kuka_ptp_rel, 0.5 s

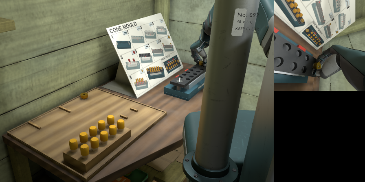R joints -7 54 74 8 -36, 786 77 84, 23 -33 -92, 82 57 0, 25, tips 15 26 125, 22 66 126, 4 67 126. Torso joints 624. Base. Camera -421 262 515, 89 8 -44, 10 -100 1

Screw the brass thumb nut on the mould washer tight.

PTP_REL {A1 0.83, A2 1.45, A3 -4.45, A4 6.42, A5 15.00}
GRIP(6.4)
SET_thumb({thumb_x 2.5, thumb_y 23.2, thumb_z -8.2})
SET_index({index_x -1.1, index_y -15.3, index_z -5.1})
SET_middle({middle_x 0.5, middle_y -9.6, middle_z -3.9})
